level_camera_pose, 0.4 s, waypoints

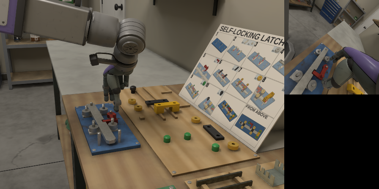R -76 310 764, 0 100 -1, -37 1 93, 63, tips 16 7 123, 23 85 123, 6 85 123, -8 29 68, -17 31 61. Base. Camera 376, 1 35 94, 100 -3 0
R481578441500600499463501593063t500500500i500500500m500500500r500500500l500500500 B500500500

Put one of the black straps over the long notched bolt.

R481575441500600499463501593063t499501499m500501500r499502508l500501506
